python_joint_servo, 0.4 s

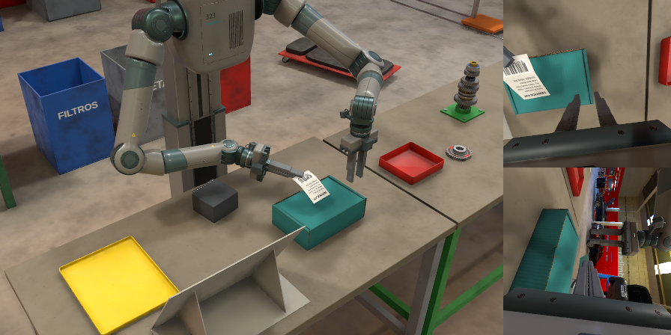R joints 18 32 -75 113 -55 -40 0, 515 17 161, 82 55 -16, 18 2 98, 0. L joints 55 29 -65 91 60 -95 -125, 624 168 156, 0 -1 -100, -2 100 -1, 34. Torso joints 895. Base. Camera 1640 -1025 1266, -66 49 -57, 60 80 -1
right.servo_j([0.316, 0.567, -1.306, 1.978, -0.953, -0.703, -0.006])
right.gripper.move(0.000)
left.servo_j([0.957, 0.510, -1.130, 1.591, 1.041, -1.665, -2.184])
left.gripper.move(0.034)
torso.move(0.895)
base.move(0.000, 0.000, 0.000)

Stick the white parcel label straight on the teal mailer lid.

right.servo_j([0.309, 0.463, -1.276, 1.785, -1.050, -0.638, 0.102])
left.servo_j([0.956, 0.511, -1.129, 1.592, 1.040, -1.664, -2.184])
